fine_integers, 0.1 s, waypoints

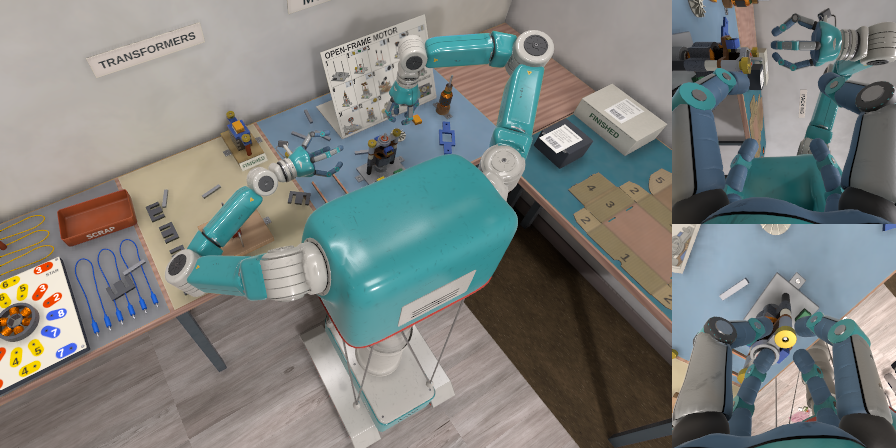R 406 -237 189, 1 1 -100, -100 6 -1, 29, tips 0 -22 123, 21 0 123, 0 21 123, -21 0 123. L 371 4 204, 8 -100 -1, 70 5 71, 76, tips 0 44 123, 45 0 123, 0 -45 123, -45 0 123. Base. Camera -368 390 1128, 47 -26 -84, -46 -89 1
40598,-23715,18913,-21443,22822,-37,2928,0,-2181,12318,2102,0,12315,0,2086,12293,-2102,0,12334,37102,429,20387,14570,6700,-5520,7551,0,4438,12313,4454,0,12314,0,-4453,12315,-4453,0,12315,0,0,0

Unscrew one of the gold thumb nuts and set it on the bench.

39998,-22762,17212,-21186,23063,63,3127,0,-2265,12347,2236,0,12362,0,2252,12342,-2204,0,12398,37194,464,20343,14574,6708,-5519,7606,0,4510,12340,4419,0,12349,0,-4418,12349,-4418,0,12349,-89,-9,14
